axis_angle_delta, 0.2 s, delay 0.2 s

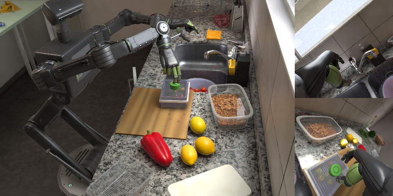R 573 25 137, 0 0 -100, 64 -77 0, 54, tips 15 12 125, 25 82 126, 6 80 125, -10 41 63, -21 39 58. L 560 399 177, 70 4 -71, -71 -3 -70, 36, tips 15 -11 124, 15 -82 125, 6 -43 74, -10 -40 66, -22 -39 59. Base. Camera 969 -1084 859, -36 74 -58, 92 38 -8

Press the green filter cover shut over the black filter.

right position: -3.4 -6.7 3.9; rotation: 1.00 -0.02 -0.06 0.1; gripper: 6.5; thumb: 0.0 -0.6 0.0; index: -0.1 0.4 0.0; middle: 0.0 0.6 0.0; ring: 0.0 0.0 0.2; little: 0.0 0.0 0.2
left position: -0.1 -0.1 0.1; gripper: 3.6; thumb: 0.0 0.1 0.0; index: 0.0 0.0 0.0; middle: 0.0 0.0 0.0; ring: 0.0 0.0 0.0; little: 0.0 0.0 0.0
base: 0.0 0.0 0.0
